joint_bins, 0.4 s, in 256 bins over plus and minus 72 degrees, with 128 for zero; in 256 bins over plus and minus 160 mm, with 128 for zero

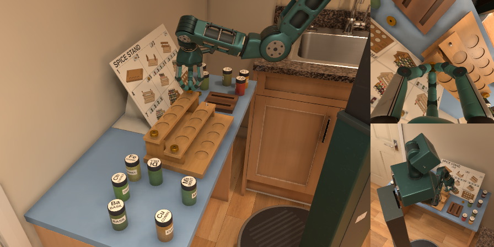R joints -53 24 82 -40 -99 -104, 400 306 133, 0 1 -100, -84 54 1, 10, tips 0 -12 152, 12 7 153, -13 7 153. Torso joints 829. Base. Camera -497 797 680, 73 -38 -57, -48 -88 -3

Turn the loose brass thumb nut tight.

128 123 140 129 134 111 19 128 129 128 128 128 128 128 128 128 128 128 128 128
